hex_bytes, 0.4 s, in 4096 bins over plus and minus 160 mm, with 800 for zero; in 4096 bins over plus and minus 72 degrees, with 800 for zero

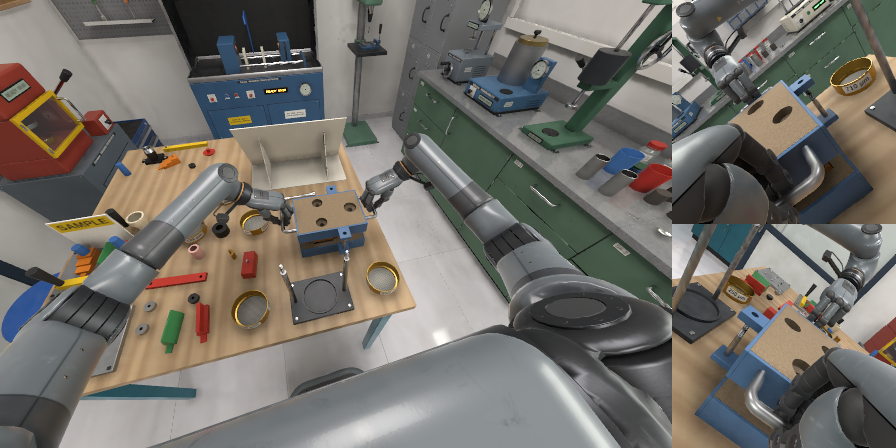R 125 561 510, -16 99 -3, -96 -16 -21, 0, tips 17 42 123, 24 58 124, 6 57 124, -14 43 56. L -174 558 444, 15 99 3, -96 15 -22, 0, tips 16 -42 122, 25 -59 124, 6 -58 124, -14 -43 56. Base. Head -16 52. Camera 1528, 0 79 62, 100 0 0

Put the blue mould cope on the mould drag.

7F97EE8AA800800800FE88008008008008008008008008008008008008108148B0800800800FFF800800800800800800800800800800800800800800800800800
